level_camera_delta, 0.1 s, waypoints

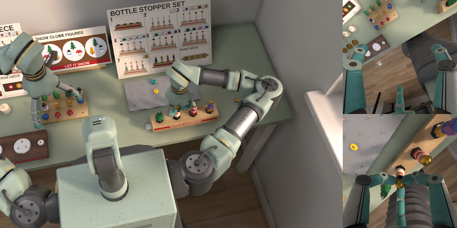R 59 1203 666, 0 100 0, 40 0 -91, 16, tips 0 -16 132, 15 5 131, -12 9 132. L -332 940 539, 0 100 0, 98 0 22, 142, tips 0 82 147, 71 -41 147, -71 -41 147. Base. Camera 1315, 3 88 47, 100 -3 0

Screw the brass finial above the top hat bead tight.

R500500500500500500505t500498499i503502500m498501499 L501500501 B500500500
